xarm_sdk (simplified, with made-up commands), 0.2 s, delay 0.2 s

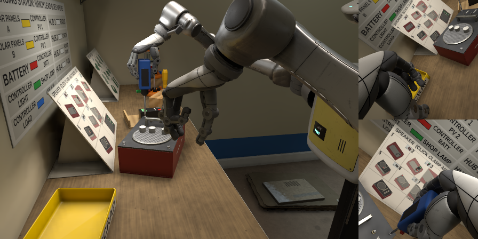R 677 -278 1085, 2 0 -100, 98 18 2, 35, tips 15 26 134, 24 77 135, 7 78 135, -12 77 131. L 563 195 1064, 1 0 -100, -82 57 0, 34, tips 14 -26 134, 26 -76 135, 7 -76 135, -11 -44 71. Base. Camera 615 645 1271, -7 -93 -36, -100 6 2
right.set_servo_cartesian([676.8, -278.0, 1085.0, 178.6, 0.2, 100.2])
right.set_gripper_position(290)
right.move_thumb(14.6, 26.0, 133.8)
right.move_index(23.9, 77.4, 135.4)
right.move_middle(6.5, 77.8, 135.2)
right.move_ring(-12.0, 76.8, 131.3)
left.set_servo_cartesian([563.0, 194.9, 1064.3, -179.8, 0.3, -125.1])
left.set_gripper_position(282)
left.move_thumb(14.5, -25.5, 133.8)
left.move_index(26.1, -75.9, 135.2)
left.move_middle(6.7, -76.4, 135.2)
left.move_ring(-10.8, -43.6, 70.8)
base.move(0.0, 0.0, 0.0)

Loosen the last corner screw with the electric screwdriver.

right.set_servo_cartesian([677.5, -278.9, 1074.1, 179.2, 0.2, 100.2])
right.set_gripper_position(169)
right.move_thumb(19.6, 70.0, 114.8)
right.move_index(22.8, 50.4, 126.5)
right.move_middle(5.6, 64.1, 130.1)
right.move_ring(-10.9, 70.0, 129.5)
left.set_servo_cartesian([564.0, 194.4, 1063.8, -179.8, 0.3, -125.1])
left.move_thumb(14.2, -25.2, 133.8)
left.move_middle(7.4, -77.0, 135.1)
left.move_ring(-10.8, -43.6, 70.9)
